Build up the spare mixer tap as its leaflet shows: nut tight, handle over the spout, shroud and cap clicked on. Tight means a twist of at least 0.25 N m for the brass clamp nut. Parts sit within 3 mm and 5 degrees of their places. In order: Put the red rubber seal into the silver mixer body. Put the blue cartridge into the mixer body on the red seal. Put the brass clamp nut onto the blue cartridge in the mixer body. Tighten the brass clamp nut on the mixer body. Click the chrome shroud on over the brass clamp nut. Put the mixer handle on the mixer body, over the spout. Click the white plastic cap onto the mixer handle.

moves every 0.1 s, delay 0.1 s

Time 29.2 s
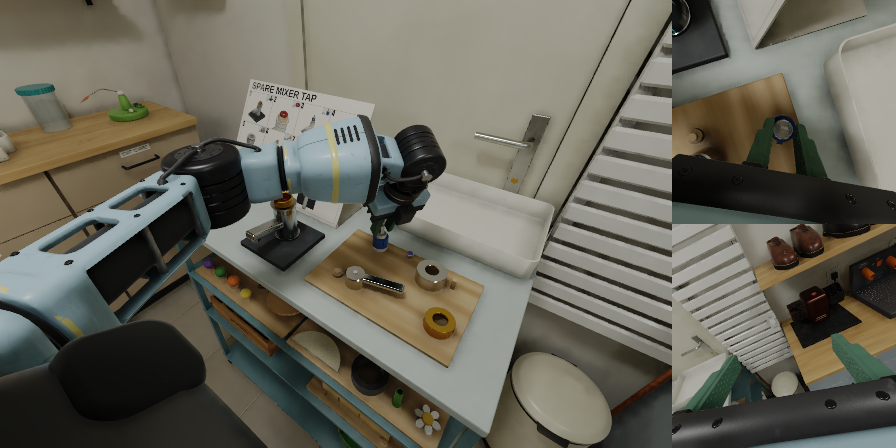C538 R632498211565535567568514428110e612541132 L526600374487594532593500537024e459550337 E537538

hold
hold
hold
hold
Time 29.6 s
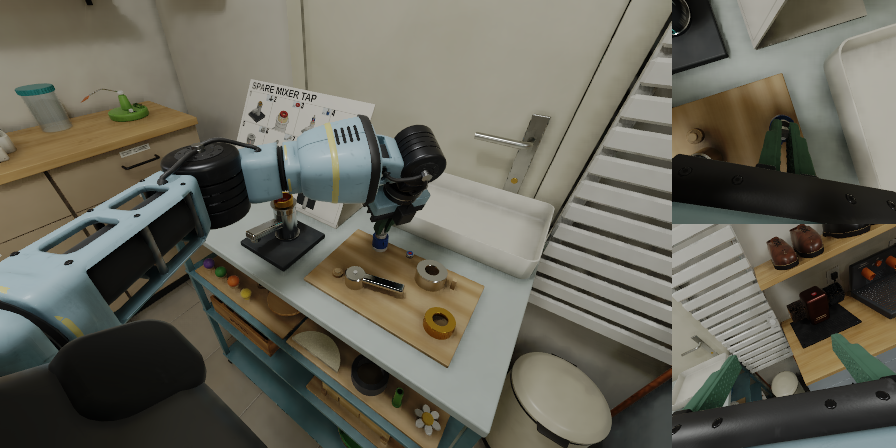C538 R632498211565535567568514428110e611541132 L526600374487594532593500537008e459550337 E537538

hold
L499489500
L497477500500501500500e496485501
L490464502500505500500
L481459504499510500500
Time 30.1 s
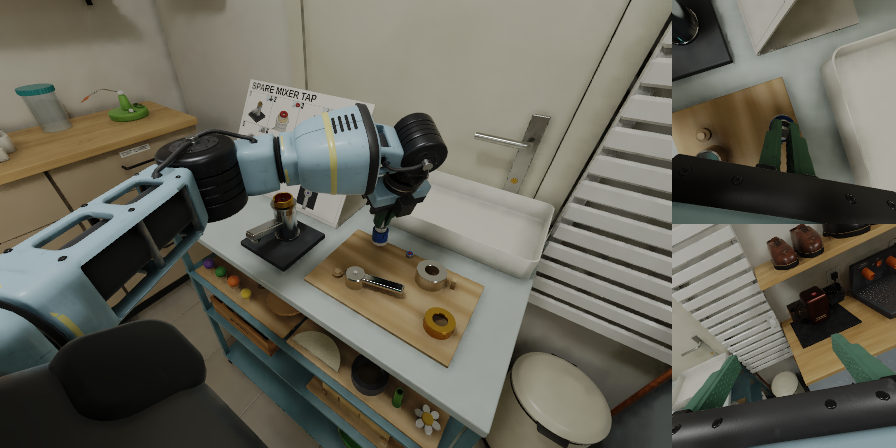C538 R632498211565535567568514428110e612541132 L525594374488594532594500535008e458548337 E537538

L473463506499515500500
L467471507500518500500
L465478507500519500500
L466481507500519500500
